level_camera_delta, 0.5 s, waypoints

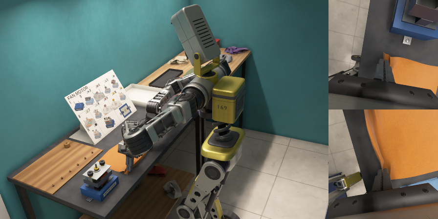R -136 949 1374, -14 97 -22, -87 -2 49, 3. L -227 949 1199, -14 97 -22, -87 -2 49, 2. Base. Camera 970, -3 47 88, 100 7 0

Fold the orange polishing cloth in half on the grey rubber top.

R486465508500500500497 L487464508500500500498 B500500500
